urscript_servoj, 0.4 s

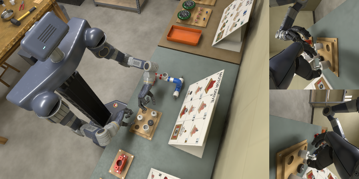R joints 10 3 -9 120 61 -103 -122, 360 -36 85, 58 48 -66, -63 77 0, 47, tips 15 15 124, 24 78 125, 6 77 125, -10 40 66, -22 39 60. L joints 63 29 -69 108 80 -83 -117, 427 77 86, 61 -44 -66, 59 81 1, 47, tips 15 -16 124, 24 -78 125, 7 -78 125, -10 -40 66, -21 -39 60. Torso joints 556. Base. Camera 677 -275 1072, -34 37 -87, 89 43 -16
servoj([0.1803, 0.0470, -0.1590, 2.0897, 1.0618, -1.7928, -2.1297]) # right
rq_move(129) # right
set_thumb([0.015, 0.015, 0.124]) # right
set_index([0.024, 0.078, 0.125]) # right
set_middle([0.006, 0.077, 0.125]) # right
set_ring([-0.010, 0.040, 0.066]) # right
set_little([-0.022, 0.039, 0.060]) # right
servoj([1.1045, 0.5027, -1.2110, 1.8812, 1.3965, -1.4561, -2.0484]) # left
rq_move(130) # left
set_thumb([0.015, -0.016, 0.124]) # left
set_index([0.024, -0.078, 0.125]) # left
set_middle([0.007, -0.078, 0.125]) # left
set_ring([-0.010, -0.040, 0.066]) # left
set_little([-0.021, -0.039, 0.060]) # left
set_torso([0.556])
set_base([0.000, 0.000, 0.0000])

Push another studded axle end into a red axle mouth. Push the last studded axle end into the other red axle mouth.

servoj([0.1722, 0.0503, -0.1658, 2.0728, 1.0535, -1.7747, -2.1357]) # right
set_index([0.024, 0.077, 0.125]) # right
set_middle([0.006, 0.078, 0.125]) # right
set_little([-0.021, 0.039, 0.060]) # right
servoj([1.0925, 0.5004, -1.2115, 1.8618, 1.3907, -1.4444, -2.0607]) # left
set_index([0.024, -0.077, 0.125]) # left
set_little([-0.021, -0.039, 0.059]) # left
set_base([0.000, 0.000, 0.0002])
